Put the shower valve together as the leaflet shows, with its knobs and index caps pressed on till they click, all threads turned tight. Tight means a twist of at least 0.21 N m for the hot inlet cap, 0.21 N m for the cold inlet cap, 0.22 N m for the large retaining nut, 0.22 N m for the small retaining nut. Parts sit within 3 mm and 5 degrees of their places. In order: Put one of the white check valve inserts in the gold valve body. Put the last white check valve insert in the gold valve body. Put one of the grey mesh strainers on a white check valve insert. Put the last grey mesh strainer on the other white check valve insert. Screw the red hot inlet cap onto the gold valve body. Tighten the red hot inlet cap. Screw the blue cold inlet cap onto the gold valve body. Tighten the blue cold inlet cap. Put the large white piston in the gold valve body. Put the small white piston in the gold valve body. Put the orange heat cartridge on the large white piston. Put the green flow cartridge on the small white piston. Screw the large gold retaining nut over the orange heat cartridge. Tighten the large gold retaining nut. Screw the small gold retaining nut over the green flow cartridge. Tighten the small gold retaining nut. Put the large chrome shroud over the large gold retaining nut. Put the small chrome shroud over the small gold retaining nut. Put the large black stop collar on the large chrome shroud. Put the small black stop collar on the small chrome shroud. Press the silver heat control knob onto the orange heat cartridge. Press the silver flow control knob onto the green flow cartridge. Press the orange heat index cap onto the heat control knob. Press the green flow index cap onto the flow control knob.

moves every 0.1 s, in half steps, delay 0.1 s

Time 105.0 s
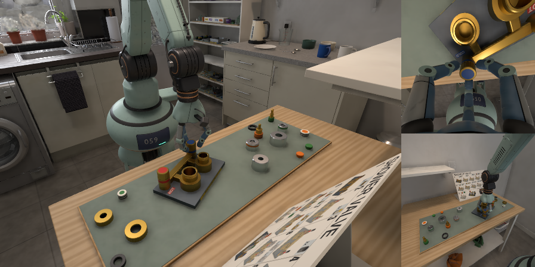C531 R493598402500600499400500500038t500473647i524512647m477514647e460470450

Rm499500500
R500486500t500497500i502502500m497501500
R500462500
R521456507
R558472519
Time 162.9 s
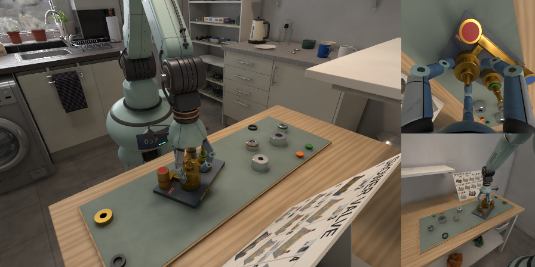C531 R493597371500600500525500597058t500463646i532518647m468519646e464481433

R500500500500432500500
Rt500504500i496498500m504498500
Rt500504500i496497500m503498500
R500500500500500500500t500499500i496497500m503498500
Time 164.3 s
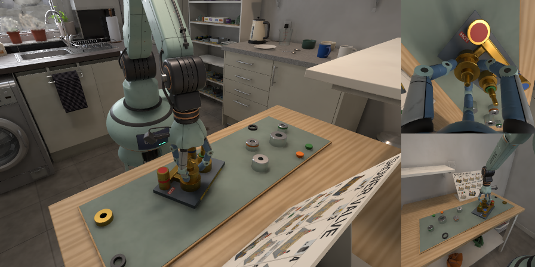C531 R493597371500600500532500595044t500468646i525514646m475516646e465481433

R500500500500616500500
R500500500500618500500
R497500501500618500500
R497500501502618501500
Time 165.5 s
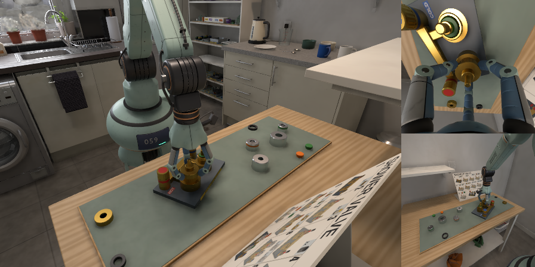C531 R494597370500600500514500401044t500470646i525515646m474517646e465481433

R498500504502618501500
R498500504502618501500
R498500504500616500500
R498500504500618500500
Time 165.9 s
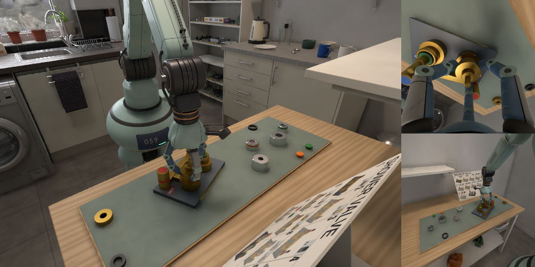C531 R494597370500600500432500427044t500470646i525515646m475517646e465481433

R500500504502620501500
R500500504502618501500
R500500504500616500500
R500500504500618500500i485494495
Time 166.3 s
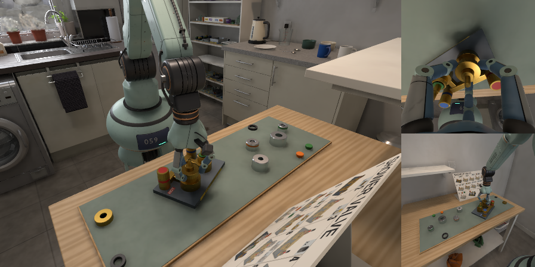C531 R493597370500600500400500508044t500469646i526514646m475517646e464481432

R501500503502620501500
R501500503502610501500i484494494m511490495
R501500503500568500500
hold
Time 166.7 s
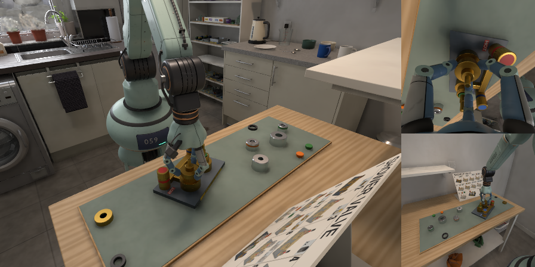C531 R493597371500600500438500578044t500468646i525514646m475516646e464481433

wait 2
Rt500505499i492497498m506495498
Rt500499500i500499500m501500500
Rt500498500i502501500m498501500
Rt500496500i503502500m496502500
Rt500495500i505504500m494503500
Ri505504500
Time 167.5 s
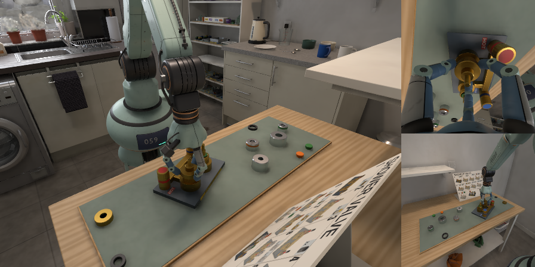C531 R493597371500600500442500581049t500466647i528515647m473517646e464481433

Rt500499500
Ri501501500m498500500
R500500500500476500500
R500500500500434500500
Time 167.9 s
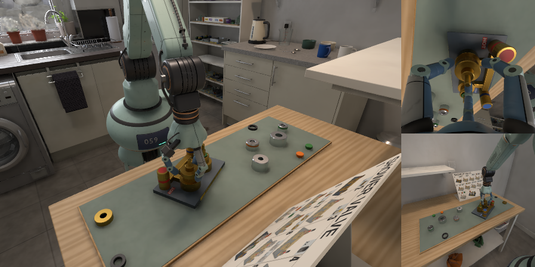C531 R493597371500600500441500581058t500462647i532519647m469519647e464481433

R500500500500404500500
R500500500500394500500
R500500500500394500500
R500500500500394500500
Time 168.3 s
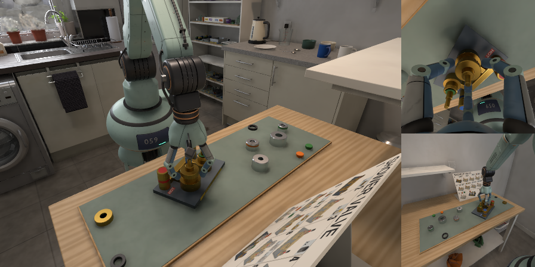C531 R493597371500600500405500530058t500463647i532519647m468518647e465481433

R500500500500394500500
R500500500500394500500
R500500500501396498500
R500500500501396498500
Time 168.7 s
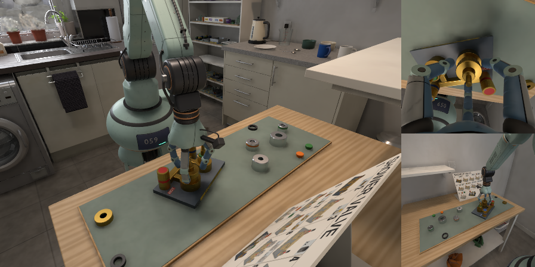C531 R493597371499600500412499452058t500463647i532519647m468518647e465481433

R500500500500394500500
R500500500500394500500
R500500500500394500500
R500500500500394500500
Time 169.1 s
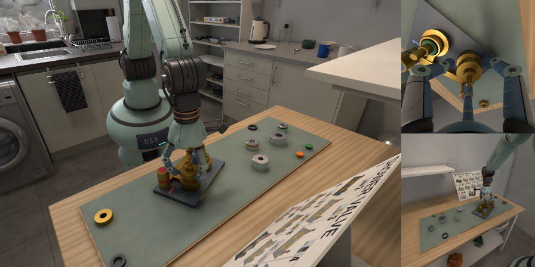C531 R493597371500600500474500404058t500463647i532519647m468518647e465481433

R500500500501392498500
R500500500501394498500
R500500500500394500500
R500500500500394500500
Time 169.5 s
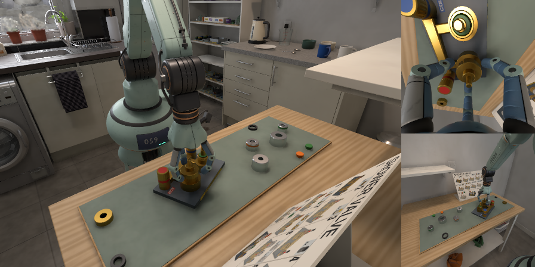C531 R493597371501600500552500414058t500463647i532519647m468518647e464481433

R500500500500418500500t500505500i496497500m504498500
R500500500500462500500
R500500500t500506500i496497500m504498500
R500500500500500500500t500506500i495497500m504497500
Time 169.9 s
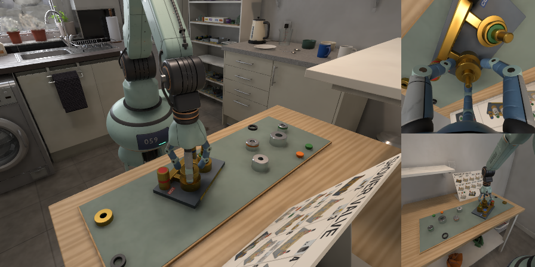C531 R493597371500600500590500456052t500466647i529517647m470517647e464481433

Rt500506500i495498500m500500499
Rt500501500i495498500
Rt500506498i493496498m508495498
Rt500516494i481489491m521488492
Rt500525489i471483483m532482484
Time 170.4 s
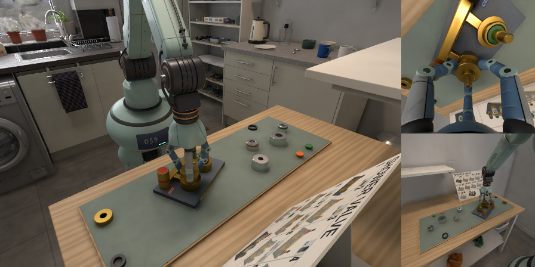C531 R493597371500600500590500456046t500470647i526515647m470517646e464481433

Rt500526487i469482481m533481482
R500500500500526500500
R500500500500574500500t500525488
R500500500500606500500i469484481
R500500500500616500500i468484481
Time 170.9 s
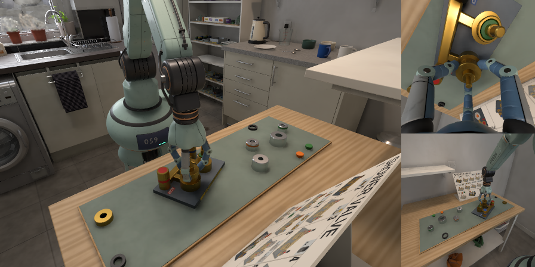C531 R493597371500600500576500434043t500472646i525514646m473516646e464481433

R500500500500616500500
R498500499502618501500
R498500499502618501500
R497500501500618500500
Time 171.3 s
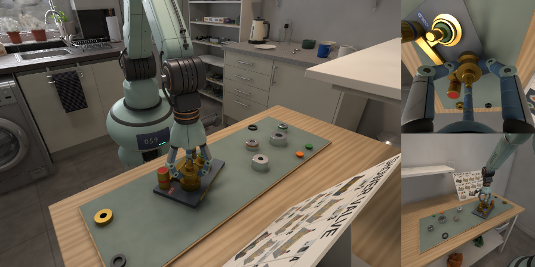C531 R494597371500600500497500400043t500473646i526514646m473516646e465481433

R497500501500616500500
R496500500502618501500
R496500503502604501500
R496500503500576500500i466486481m529480483
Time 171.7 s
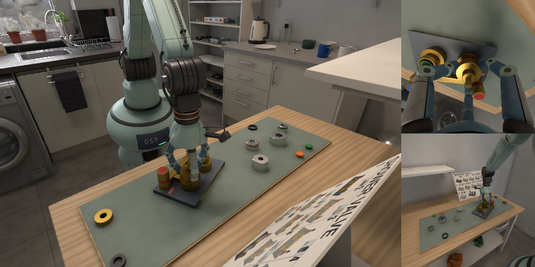C531 R494597370500600500420500440043t500472646i527513646m474516646e465481432

R496500503500556500500
R496500503502544501500i463491481m526476483
R496500503502540501500
R496500503500536500500i463492480m524473483
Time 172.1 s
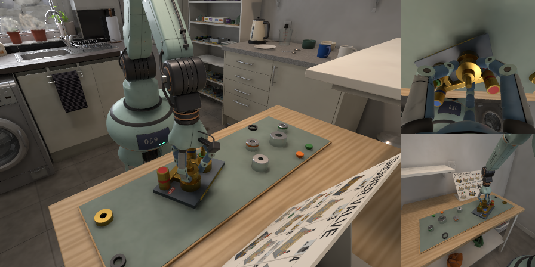C531 R494597370500600500402500482042t500472646i528510646m477520646e465481432

R497500505500532500500
R497500505502530501500i463492481m523472483
R497500505502526501500
R497500505502524501500i463492481m522471483
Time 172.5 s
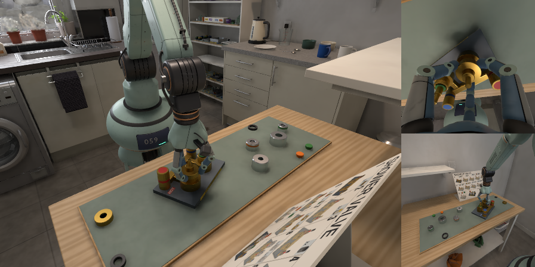C531 R494597370500600500400500507042t500472646i527511646m477520646e465481432

R497500505500518500500
R498500504500510500500i463493481m521470483
hold
Rm521469483
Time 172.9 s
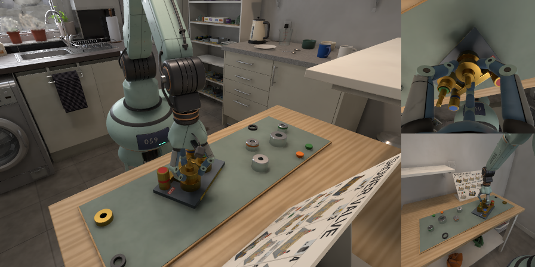C531 R494597370500600499402501518042t500472646i526512646m477520646e465481432

hold
Rt500514495i482493493m513483493
Rt500501500i500499500m501500500
Rt500498500i502500500m499502500
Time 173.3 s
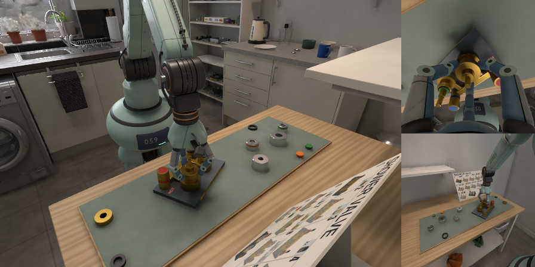C531 R493597370500600499402500518043t500471646i526513646m476518646e465481432

R500500504t500497500i503502500m496502500
Rt500494500i504505500m493502500
Rt500494500i503506500m493500501
Rt500496500m495499501
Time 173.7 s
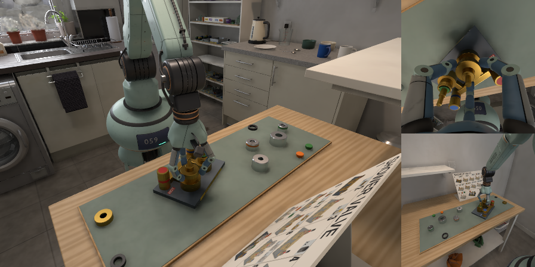C531 R493597371500600500402500519051t500467647i531514647m473521646e464481433

Ri501502500m497498500
Rm499498500
hold
hold
R500476500
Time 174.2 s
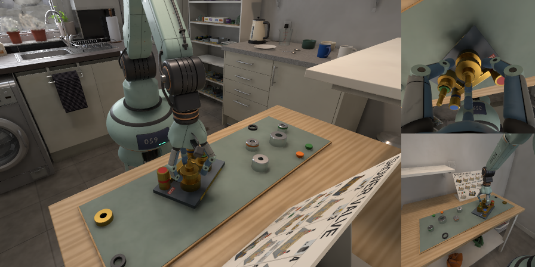C531 R493597371500600500402500519058t500463647i533519647m468519647e464481433

R496450498500496500500t500501500i499500500m501499500
R484432492500478500500t500505499i494497499m505496499
R468430483500454500500t500501500i499500500m500499500
R450456474500430500500t500505499i494496499m506496499
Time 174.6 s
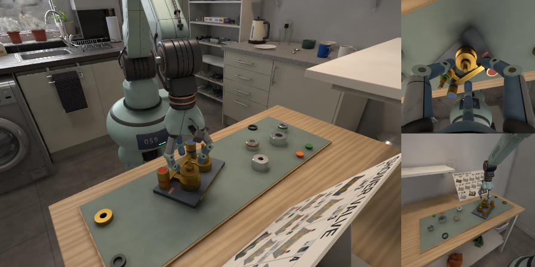C531 R491586370500600500400500507053t500465646i530518646m470517646e462477437

R440488469500412500500t500499500i501501500m498501500
R434510466499404502500
R433522468499402502500
R433528468500402500500
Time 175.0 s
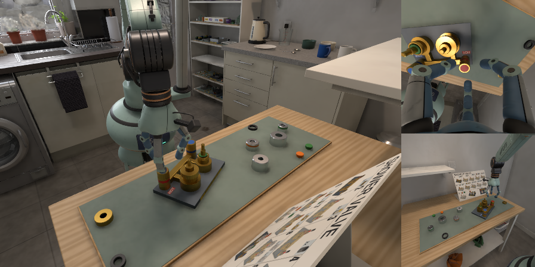C531 R478584363500600499417500444053t500465646i530518646m470517646e457477436

R433532468500402500500
R433534468499404502500
R433538468499402502500
R433540468500402500500
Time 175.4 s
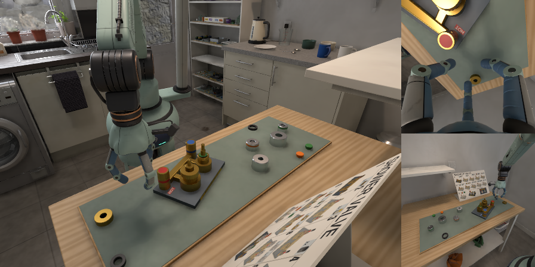C531 R463591356500600500477500403054t500465646i530518646m469517646e453480429

R433542468500404500500
R433542468497404501500
R437542469497406501500
R449532476500424500500
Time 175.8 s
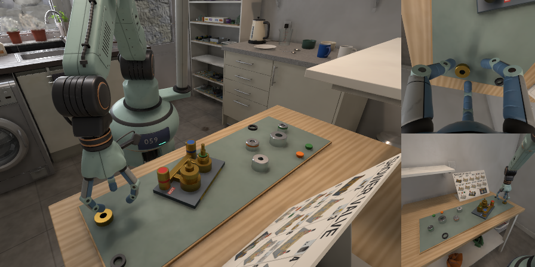C531 R448600349500600500548500412054t500465646i530518646m469517646e448486421

R466522482500448500500
R484512492499474502500
R496504498
hold
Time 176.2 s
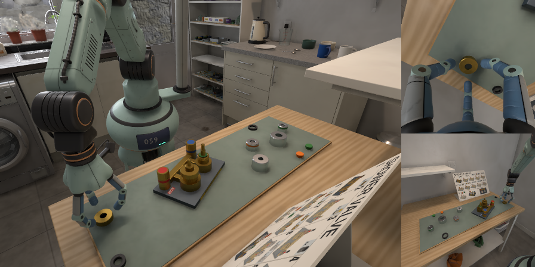C531 R442605346500600500574500433054t500465646i530518646m469517646e445491416

hold
R500516500
R500532500
R500528500
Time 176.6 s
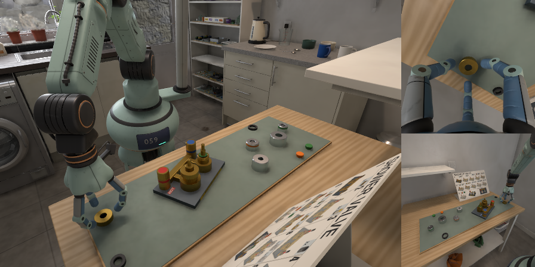C531 R442607346500600500574500432054t500465646i530518646m469517646e445491415

R500514500
R500506500
hold
hold
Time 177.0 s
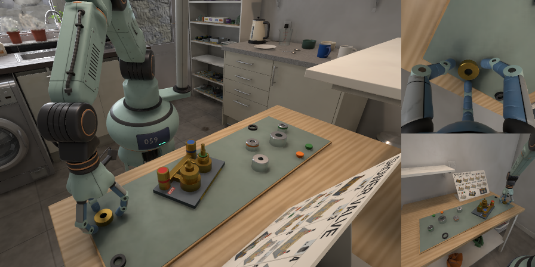C531 R442610345500600500574500432054t500465646i530518646m469517646e445493413

Rt500504500i497498500m504498500
hold
hold
Rt500504500i497498500m504498500
Rt500504501i497498501
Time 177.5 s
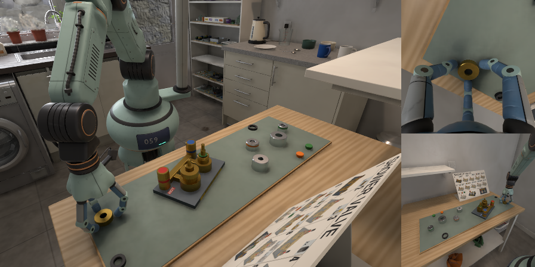C531 R442610345500600500574500432047t500469646i528516646m473516646e445493413

Ri497498501m504498501
Rt500504500i496498500m504498500
Rt500505500i495497500m504498500
Rt500503500i499499500m501500500
Rt500507498i491495497m508495497
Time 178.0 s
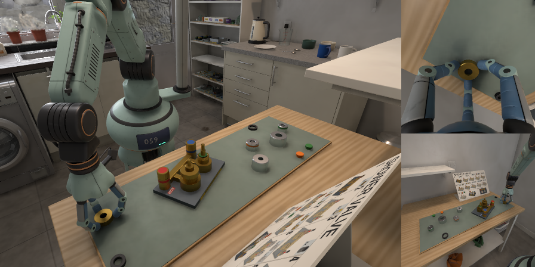C531 R442610345500600500574500432039t500474647i524514647m476514647e445493413

Rt500513494i483490492m517490492
Rt500518492i477486488m523487488
Ri478487488
Rt500516493
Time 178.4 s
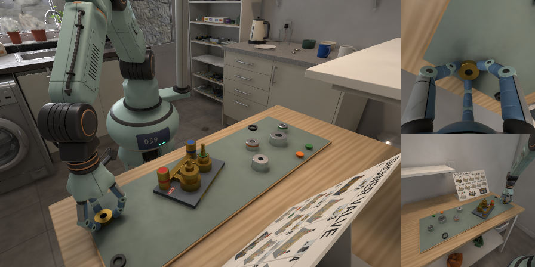C531 R442610345500600500574500432035t500476646i523513647m477513646e445493413

hold
hold
R500480500
R504460505500492500500
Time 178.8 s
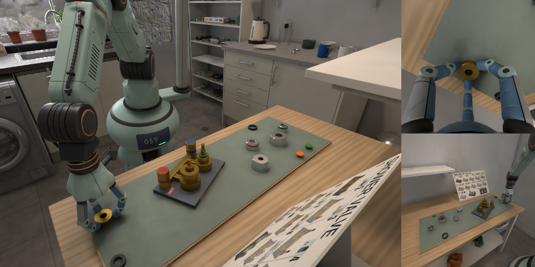C531 R442610345500600500574500432035t500476646i523513646m477513646e445493413

R533450524498460499500
R563450544500424500500
R573448550500412500500
R572448549501414498500
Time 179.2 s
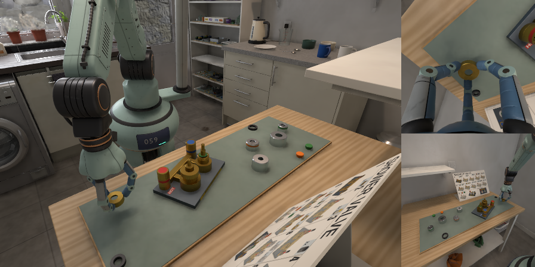C531 R451599352500600499594500465035t500476646i523513646m477513646e448486421

R569448549503414499500
R569450549502414501500
R572456549500412500500
R573464550501410498500i478489489m523489489
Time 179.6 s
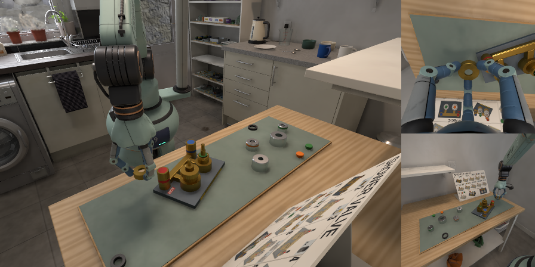C531 R466588363500600500595500530035t500476646i523513646m477513646e453478433

R574468552503408499500
R576472553503408499500
R576482553501408498500
R574492552501408498500
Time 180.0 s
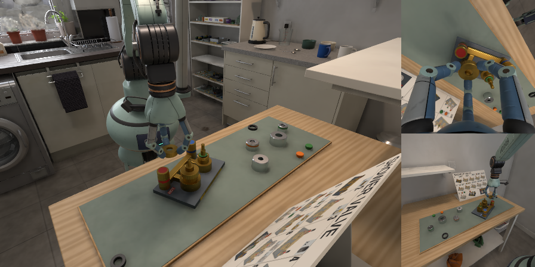C531 R483581374500600500553500585035t500476646i523514646m477513646e457473442

R574498552501406498500
R571504550501410498500
R558506539501428498500
R540506528500452500500
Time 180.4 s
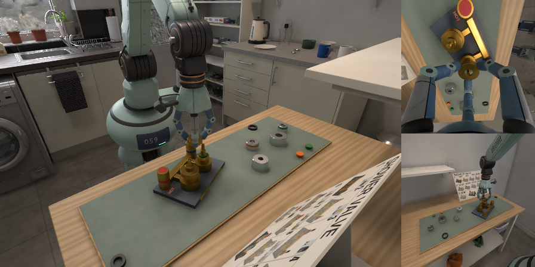C531 R499581386500600500487500599035t500476646i523514646m477513646e460472447

R519504515500476500500
R506502505501492498500
hold
hold
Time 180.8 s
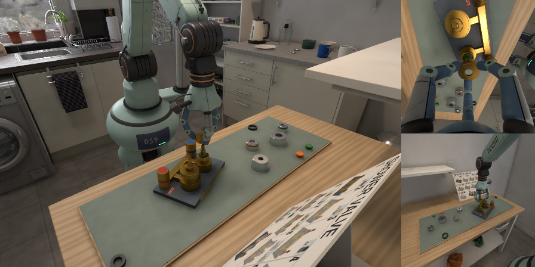C531 R503582388500600500471500596035t500476646i523514646m477513646e462472448

hold
hold
R499508497
R500516496
R499518497
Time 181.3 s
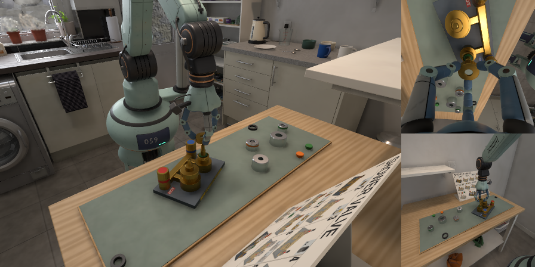C531 R503583388500600500472500596035t500476646i523514646m477513646e462472448

R500520500m524490488
R500526500
R500532500
R500532500
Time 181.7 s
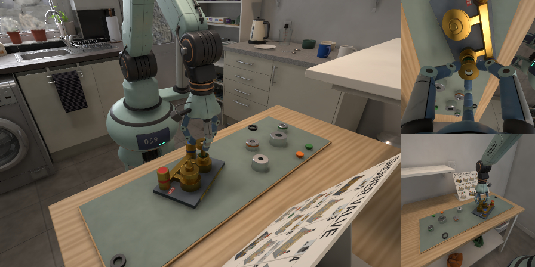C531 R503588388500600500472500596035t500476646i523514646m477513646e464473445

R500528500
R500522500
R500518500
R500512500
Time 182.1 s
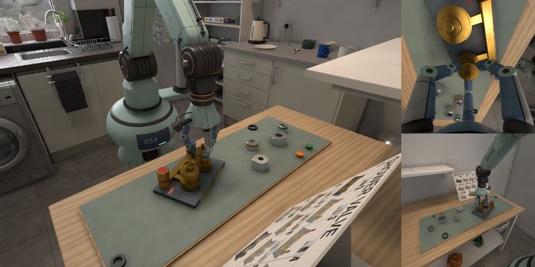C531 R503594388500600500472500596035t500476646i523514646m478514646e466475442

R500506500
R497504501t500515493i477490489m523489489
hold
hold
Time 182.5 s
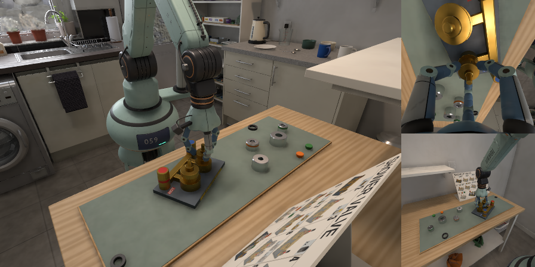C531 R503596388500600500472500596035t500476646i523514646m477514646e466476442

R498502499500550500500
R497502501500600500500
R497502501500616500500
R497502501502616501500
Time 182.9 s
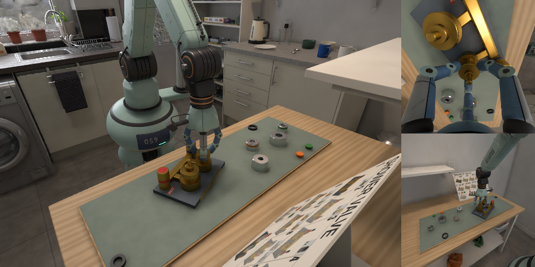C531 R503596388501600500508500600035t500476646i522514646m477514646e466476442

R497502501502620501500
R497504501499618502500
R497502501499620502500
R497502501500618500500
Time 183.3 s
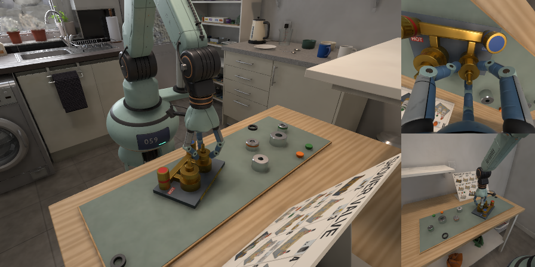C531 R502596388500600500582500557035t500476645i523514646m477514646e466476442

R497502501500618500500
R499502502502618501500
R499502502502618501500
R499502502500618500500
